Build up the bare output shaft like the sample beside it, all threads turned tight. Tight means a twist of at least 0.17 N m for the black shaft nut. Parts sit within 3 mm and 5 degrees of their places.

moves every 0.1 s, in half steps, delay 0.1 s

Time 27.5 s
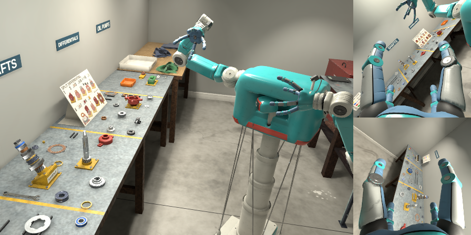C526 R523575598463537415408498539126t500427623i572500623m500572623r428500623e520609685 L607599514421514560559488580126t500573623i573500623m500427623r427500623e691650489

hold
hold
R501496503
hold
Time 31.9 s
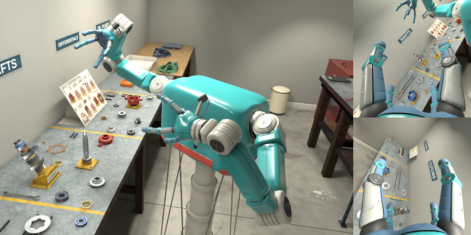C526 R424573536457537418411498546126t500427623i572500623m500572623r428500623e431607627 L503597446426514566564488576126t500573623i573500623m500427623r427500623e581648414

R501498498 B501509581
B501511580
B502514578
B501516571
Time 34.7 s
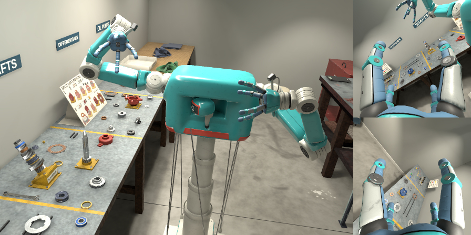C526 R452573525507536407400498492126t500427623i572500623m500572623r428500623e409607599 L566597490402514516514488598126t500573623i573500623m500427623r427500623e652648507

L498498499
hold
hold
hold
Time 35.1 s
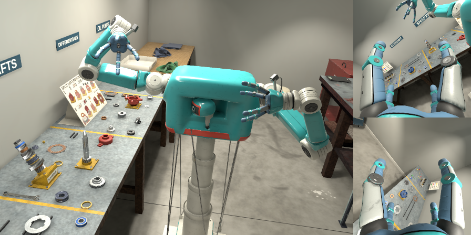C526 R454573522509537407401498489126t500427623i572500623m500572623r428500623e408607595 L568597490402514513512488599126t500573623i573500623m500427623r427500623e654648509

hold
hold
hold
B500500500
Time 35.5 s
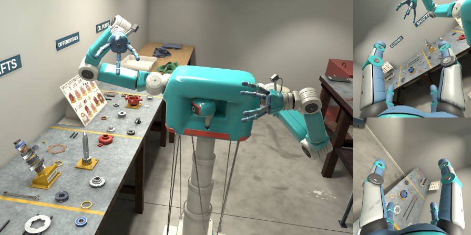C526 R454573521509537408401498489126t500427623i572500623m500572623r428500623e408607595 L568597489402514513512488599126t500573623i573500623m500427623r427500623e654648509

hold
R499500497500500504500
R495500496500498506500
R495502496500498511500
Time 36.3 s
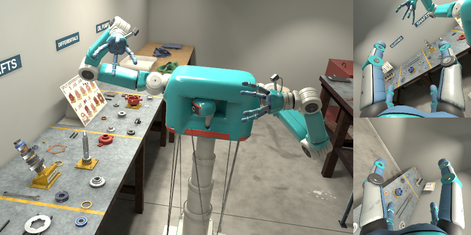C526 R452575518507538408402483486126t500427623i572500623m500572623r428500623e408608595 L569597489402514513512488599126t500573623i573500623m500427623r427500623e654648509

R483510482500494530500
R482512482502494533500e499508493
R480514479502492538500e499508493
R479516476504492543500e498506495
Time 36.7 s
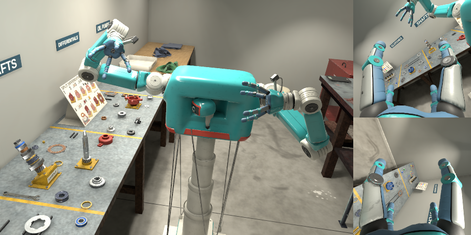C526 R448577514502539408408464483126t500427623i572500623m500572623r428500623e408609595 L569597489402514513512488599126t500573623i573500623m500427623r427500623e654648509

R478518476505492545500
R475520477504490547500
R473524476507488551500e498508499
R472526473508486553500e499510493
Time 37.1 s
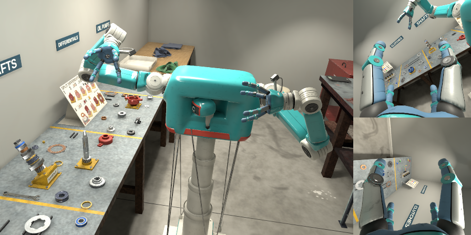C526 R443582509495541409427436475126t500427623i572500623m500572623r428500623e408609594 L569597489402514513512488599126t500573623i573500623m500427623r427500623e654648509

R470528473510486556500e499510491
R469532474513486559500e500506496
R469534474515484563500e499506497
R467534476517482563500e500506496
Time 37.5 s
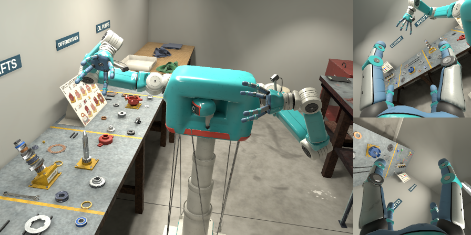C526 R436590502485545412469413461126t500427623i572500623m500572623r428500623e408611593 L569597489402514513512488599126t500573623i573500623m500427623r427500623e654648509

R467536476519480564500e499508497
R467538476520478567500e499510497
R466540477522478567500e499510497
R466542482526478569500e499508497
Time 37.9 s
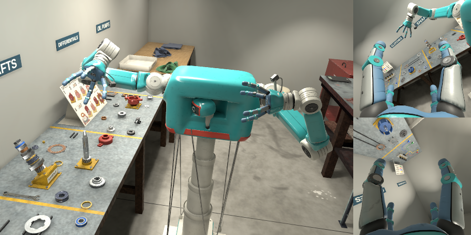C526 R429598497477548415513415449126t500427623i572500623m500572623r428500623e408613592 L568597489402514513512488599126t500573623i573500623m500427623r427500623e654648509

R466544482528476570500e499510497
R466546482530474569500e500510496
R467544485533474567500e500508496
R469544487535474568500e499508497
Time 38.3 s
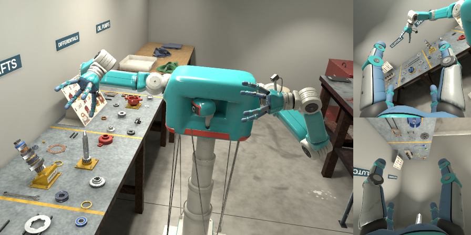C526 R420610492465550421566453441126t500427623i572500623m500572623r428500623e408615591 L569597489402514513512488599126t500573623i573500623m500427623r427500623e654648509

R470546490535472566500e499514497
R469546492538472565500e500512496
R469546492538472565500e499512497
R473544493539472563500e499506502
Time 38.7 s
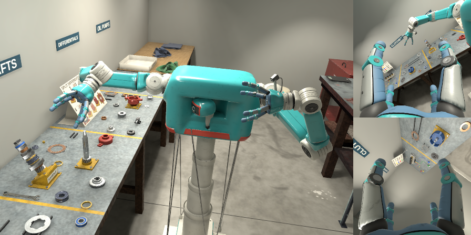C526 R413620489456551426588508453126t500427623i572500623m500572623r428500623e407617590 L568597489402514513512488599126t500573623i573500623m500427623r427500623e654648509

R474546496541472562500e499506502
R475542498542472561500e500514496
R477540499542472556500e500514496
R478542502543472554500e499506502
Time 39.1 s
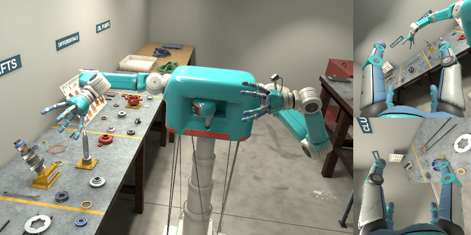C526 R408629488448550431581554478126t500427623i572500623m500572623r428500623e407619590 L569597489402514513512488599126t500573623i573500623m500427623r427500623e654648509

R480540502542472552500e500508500
R480536502540474551500e499508502
R481536503539476548500e500506500
R484534502538476544500e499510497
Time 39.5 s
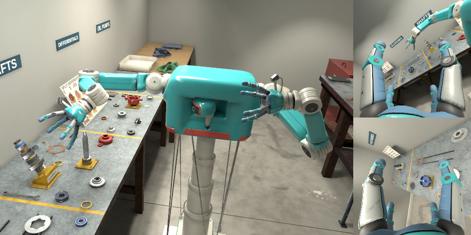C526 R403639488442549435554583515126t500427623i572500623m500572623r428500623e407621590 L569597489402514513512488599126t500573623i573500623m500427623r427500623e654648509

R486530503537476541500e501510498
R487528505536478539500e498506499
R489528506533480535500e502510501
R490524504530482532500
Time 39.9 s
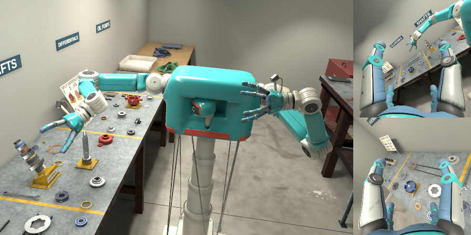C526 R399647489438548438520586546126t500427623i572500623m500572623r428500623e407623590 L569597489402514513512488599126t500573623i573500623m500427623r427500623e654648509

R490524504527484528500
R491518505524486527500
R493516506523488522500e500508500
R496512505520488519500e501508498
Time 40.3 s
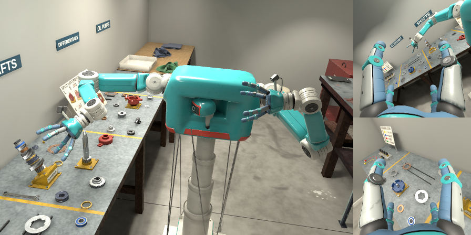C526 R397653490434546440492574566126t500427623i572500623m500572623r428500623e407623590 L569597489402514513512488599126t500573623i573500623m500427623r427500623e654648509

R496510505515490515500e500504500
R497506503512492513500e500502500 Le498502499
R498506504509494510500
R498502504505498504500
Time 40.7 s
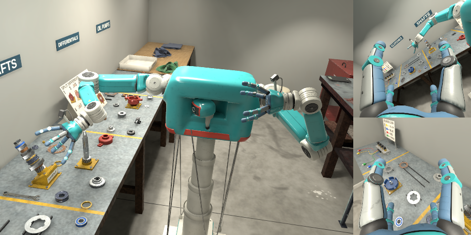C526 R396655490433545441479565573126t500427623i572500623m500572623r428500623e407624590 L569597489402514513512488599126t500573623i573500623m500427623r427500623e654648509

R499500502504500502500
hold
hold
hold
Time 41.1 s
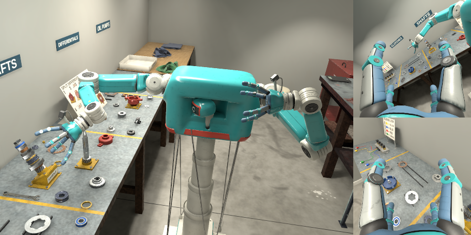C526 R395656490433546442478563575126t500427623i572500623m500572623r428500623e407624590 L569597489402514513512488599126t500573623i573500623m500427623r427500623e654648509

hold
hold
R501496503
R500494504
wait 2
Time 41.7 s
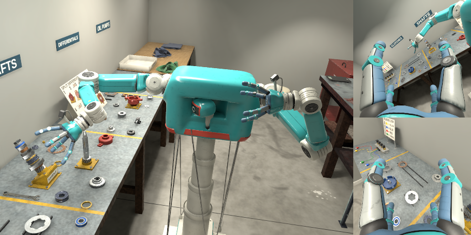C526 R395655491433546442478563575126t500427623i572500623m500572623r428500623e407624590 L569597489402514513512488599126t500573623i573500623m500427623r427500623e654648509

hold
R511526485498494499500t500504500i496500500m500496500r504500500
R519554469498486499500t500512500i488500500m500488500r512500500
R524572458500482500500
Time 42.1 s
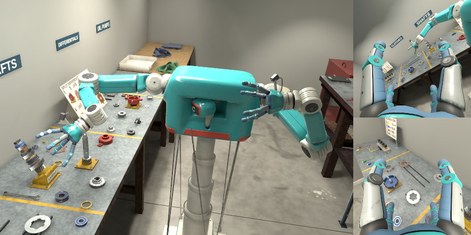C526 R397659488435546439475563573126t500430623i570500624m500570624r430500624e407626589 L569597490402514513512488599126t500573623i573500623m500427623r427500623e654648509

R526580452499482502500t500510499i489500499m500489499r511500499
R529584449499480502500t500507499i490500499m500490499r510500499
R529584449500480500500t500506500i490500500m500490500r510500500
R528584449500480500500t500505500i495500500m500495500r505500500
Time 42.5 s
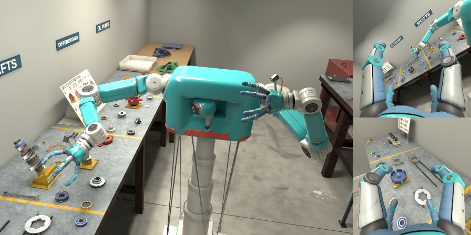C526 R403678477444545430464563569100t500443623i556500623m500556623r444500623e410639583 L569597489402514513512488599126t500573623i573500623m500427623r427500623e654648509

R528584449500480500500t500506500i496500500m500496500r504500500
R529586451500480500500t500500501i492500500m500492500r508500500
R529584451498480499500t500514500i472500496m500472496r528500496e537560468
R529584451498480499500t500502500i501500500m500501500r499500500e540556465
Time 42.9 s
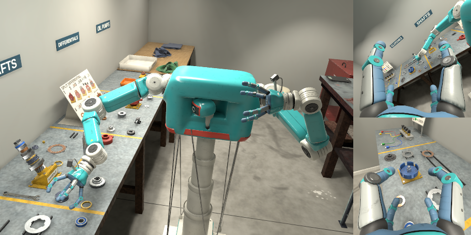C526 R409695467454545424456563564090t500448623i550500623m500550623r450500623e416651575 L569597489402514513512488599126t500573623i573500623m500427623r427500623e654648509

R528582453500480500500i506500500m500506500r494500500e544552462
R526572459500482500500i514500501m500514501r486500501
R520556467500486500500
R511528483
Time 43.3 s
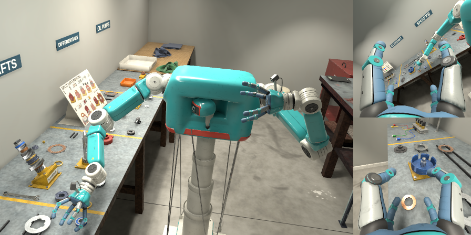C526 R416713456466545418447563556084t500450623i548500623m500548623r452500623e425663567 L569597489402514513512488599126t500573623i573500623m500427623r427500623e654648509

hold
R499496502
hold
R499500502
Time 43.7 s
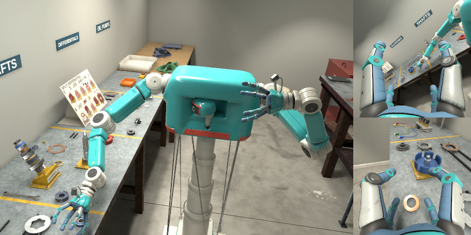C526 R417717454469545417445563555087t500450623i550500623m500550623r450500623e428665565 L569597489402514513512488599126t500573623i573500623m500427623r427500623e654648509

R501522498
R501546498
R501552498
R500544500
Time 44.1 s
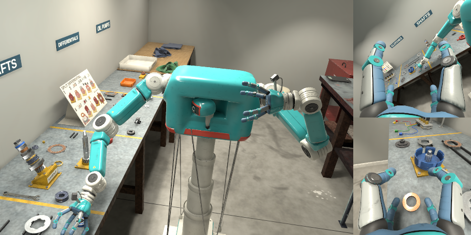C526 R417724453469545417445563555087t500450623i550500623m500550623r450500623e431668564 L569597489402514513512488599126t500573623i573500623m500427623r427500623e654648509

R501532503
R501522503
hold
R501510503m500503500r498500500
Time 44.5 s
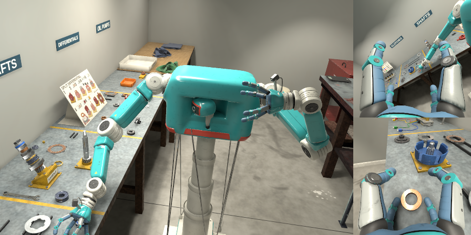C526 R417729453469545416445563555085t500450623i550500623m500548623r451500623e436672562 L569597490402514513512488599126t500573623i573500623m500427623r427500623e654648509

Rr497500500
Rm500505500r496500500
Rt500505500i496500500m500496500r504500500
Rt500512500i488500500m500488500r512500500
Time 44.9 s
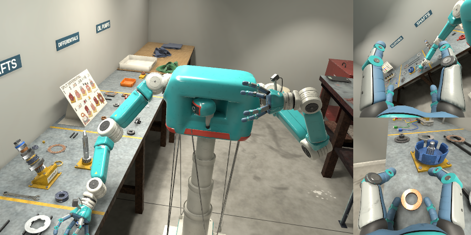C526 R417730453469545416445563555084t500450623i550500623m500547623r452500623e436672561 L569597490402514513512488599126t500573623i573500623m500427623r427500623e654648509

Rt500512500i488500500m500488500r512500500
Rt500512500i488500500m500498501r502500501
Rt500502499i496500499m500494499r506500499
Rt500512497i481500495m500476494r524500494
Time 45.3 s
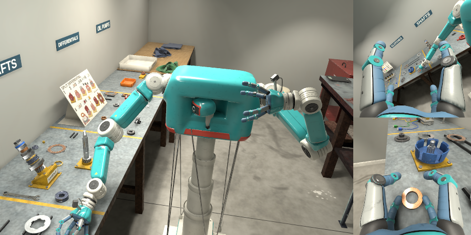C526 R417730453469545417445563555066t500462623i539500623m500541623r458500623e437672561 L569597489402514513512488599126t500573623i573500623m500427623r427500623e654648509

Rt500524490i465500484m500458482r542500482
Rt500532484i456500474m500449470r551500470
Rt500521489i471500483m500452473r549500473
Rt500482508i525500511m500494500r507500500
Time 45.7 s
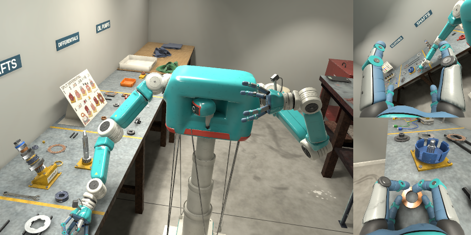C526 R417731453469545417445563555036t500489612i503500607m500539623r461500623e437673562 L569597489402514513512488599126t500573623i573500623m500427623r427500623e654648509

Rt500477511m500493500r508500500
Rt500478510i533500516m500492500r509500500
Rm500489499r512500499
Rm500488499r513500499
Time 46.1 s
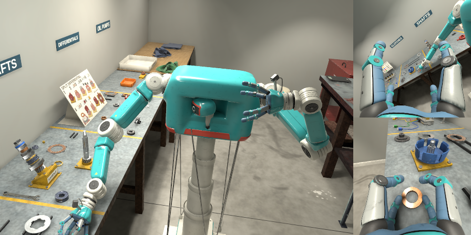C526 R417731453469545416445563555059t500468622i530500622m500540624r459500624e437673561 L569597489402514513512488599126t500573623i573500623m500427623r427500623e654648509

Rm500487499r514500499
Rm500485498r516500498
Rm500484497r517500497
R497496501m500483497r518500497
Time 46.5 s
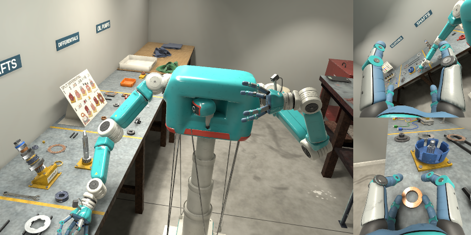C526 R417731453469545416445563555061t500466623i533500623m500540624r460500624e437673562 L569597490402514513512488599126t500573623i573500623m500427623r427500623e654648509

R497474501m500482496r519500496
R496446505m500481496r520500495
R489430517500504500500m500480495r522500495
R481428531500506500500m500478495r523500494
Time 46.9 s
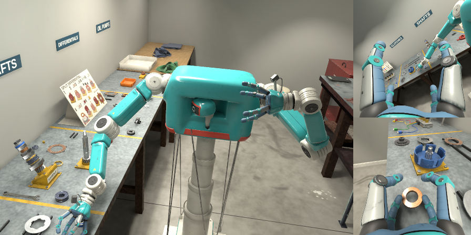C526 R416724453468545417445563555060t500466623i533500623m500540624r460500624e433669563 L568597489402514513512488599126t500573623i573500623m500427623r427500623e654648509

R468428547500510500500m500477494r524500494
R458428561500514500500m500476494r525500493e448460559
R454426565498516499500m500475493
R453424567498514499500m500474493r526500492
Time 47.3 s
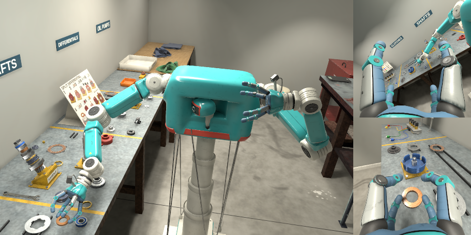C526 R410711463462546420450563559060t500466623i533500623m500540624r460500624e421660573 L568597489402514513512488599126t500573623i573500623m500427623r427500623e654648509

R452424565500514500500m500473492r527500491
R452426565500516500500m500472491r528500491
R454426565500516500500m500471491r529500490
R454426565500516500500m500470490r529500490
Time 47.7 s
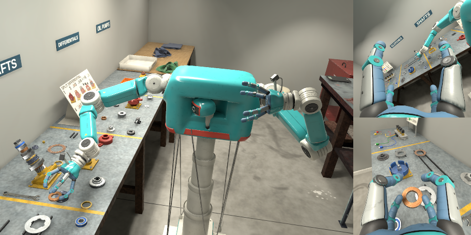C526 R398693479452546425458563565060t500466623i533500623m500540624r461500624e412647585 L568597489402514513512488599126t500573623i573500623m500427623r427500623e654648509

R454428565499516502500m500469490r530500490
R455430564499514502500m500468489r531500489
R461436553500512500500m500467488r532500488
R470448542500510500500m500466488
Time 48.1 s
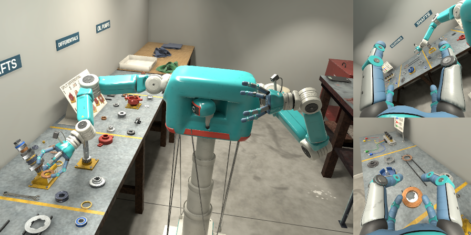C526 R388680491444545430465563569060t500466623i533500623m500540624r461500624e407630596 L568597489402514513512488599126t500573623i573500623m500427623r427500623e654648509

R484472524500506500500m500465487r533500487
R494490508m500465486r534500487
Rm500464485r535500486
Rm500463485
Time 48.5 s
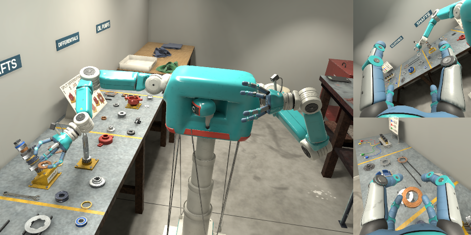C526 R384673497441545433468563571060t500466623i533500623m500540624r461500624e407622600 L568597489402514513512488599126t500573623i573500623m500427623r427500623e654648509

Rm500462484r536500485
Rr537500484 B498500500
R499498502m500461484 B491500500
Rm500461483r538500484 B480500500
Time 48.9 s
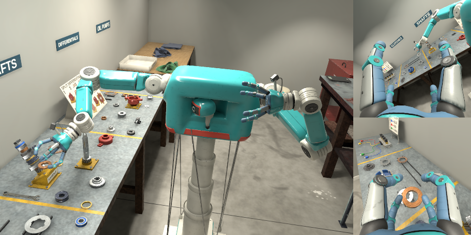C526 R384673497441545433468563571060t500466623i533500623m500539624r461500624e407622600 L569597490402514513512488599126t500573623i573500623m500427623r427500623e654648509

Rm500460483 B470500500
Rr539500483 B462500500
Rr540500483 B454500500
B446500500
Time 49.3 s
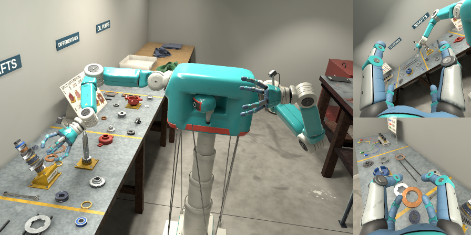C526 R385673510441545433468563571060t500466623i533500623m500539624r461500624e409622613 L570597502402514513512488599126t500573623i573500623m500427623r427500623e656648522

B441500500
B437500500
B433500500
B432500500
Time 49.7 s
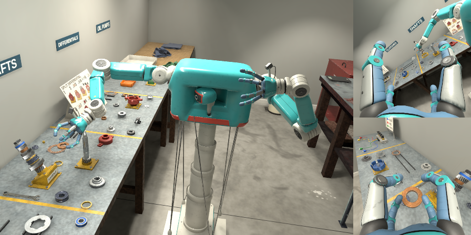C526 R390673539441545433468563571060t500466623i533500623m500539624r461500624e413622638 L575597531402514513512488599126t500573623i573500623m500427623r427500623e660648547

B434500501
B436500501
B440500501
B446500501
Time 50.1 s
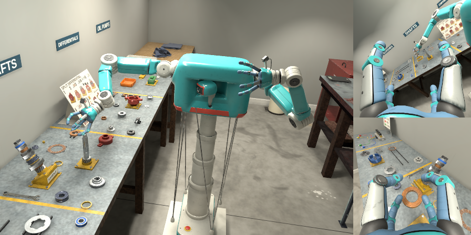C526 R394673564441545433468563571060t500466623i533500623m500539624r461500624e417622667 L579597556402514513512488599126t500573623i573500623m500427623r427500623e664648576

B453500501
B462500501
B471500501
B481500501
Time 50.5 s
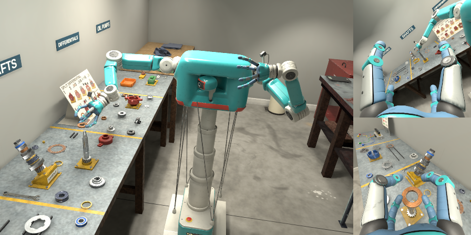C526 R397673586441545433468563571060t500466623i533500623m500539624r461500624e420622687 L582597579402514513512488599126t500573623i573500623m500427623r427500623e667648596

B491500501
hold
hold
hold
